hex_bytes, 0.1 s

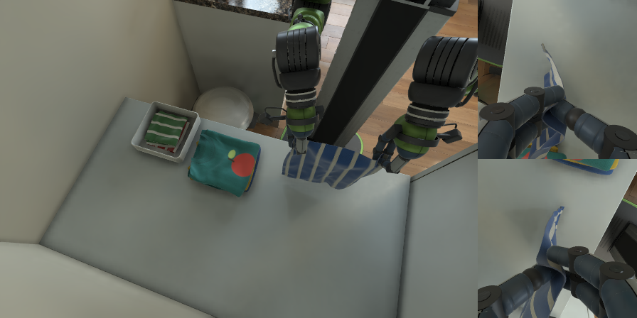R 116 579 274, 8 99 -7, -9 8 99, 0, tips 0 -7 143, 12 -1 144, -12 0 145. L 302 552 212, -3 100 -6, -14 -6 -99, 0, tips 0 2 144, 12 -2 146, -12 -3 147. Base. Camera 831, -5 93 37, 100 5 0

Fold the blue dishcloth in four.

7E58207BD7F682C80CFFF80080080080080080080080080080F7CA8008097FF846FF9800800800800800800800800800800800800
